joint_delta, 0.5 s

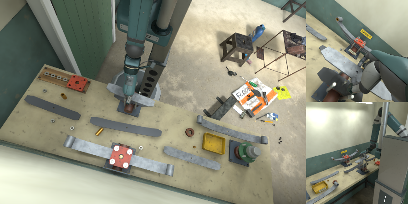R joints -98 40 133 -31 11, -24 434 168, -12 0 -99, 1 100 0, 24, tips 17 20 108, 17 74 108, 6 45 63. Torso joints 824. Base. Camera -66 741 866, -9 -41 -91, -95 -25 21

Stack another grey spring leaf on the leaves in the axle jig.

R500497501501500485t501521489i503479490m500500500 B530500499
